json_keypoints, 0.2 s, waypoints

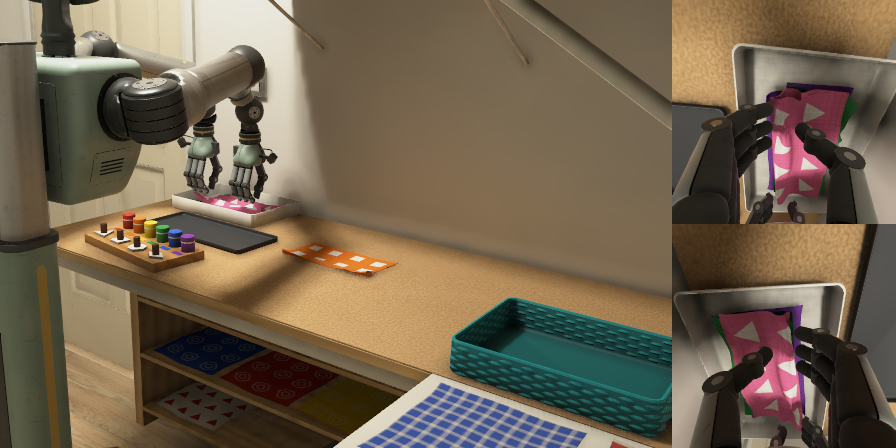R 657 -12 851, 3 0 -100, -100 7 -3, 25, tips 0 -22 145, 23 21 147, 0 21 147, -23 21 147. L 663 157 851, 3 0 -100, 100 -7 3, 25, tips 0 22 145, 23 -21 147, 0 -21 146, -23 -21 147. Base. Camera -978 -1274 1373, 82 50 -28, 52 -85 3
{"right": {"points": [653.4, -12.3, 970.9, 679.3, -13.8, 851.6, 634.0, -10.7, 850.3], "thumb": [0.0, -22.4, 145.0], "index": [23.0, 21.0, 146.6], "middle": [0.0, 20.8, 147.0], "ring": [-23.0, 20.9, 146.5]}, "left": {"points": [659.6, 157.0, 971.2, 685.3, 155.1, 851.9, 640.3, 158.4, 850.6], "thumb": [0.0, 22.2, 145.1], "index": [23.0, -20.5, 146.7], "middle": [0.0, -20.6, 146.4], "ring": [-23.0, -20.8, 146.8]}, "base": [0.0, 0.0, 0.000]}

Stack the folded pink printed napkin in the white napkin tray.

{"right": {"points": [662.5, -12.5, 965.1, 687.6, -14.1, 845.2, 639.0, -10.8, 844.9], "thumb": [0.0, -24.6, 144.9], "index": [23.0, 22.5, 146.6], "middle": [0.0, 22.3, 147.0], "ring": [-23.0, 22.4, 146.5]}, "left": {"points": [663.8, 156.4, 966.2, 690.0, 154.8, 846.6, 641.0, 158.5, 845.9], "thumb": [0.0, 24.4, 145.1], "index": [23.0, -22.5, 146.7], "middle": [0.0, -22.5, 146.3], "ring": [-23.0, -22.3, 146.8]}, "base": [0.0, -0.1, 0.000]}
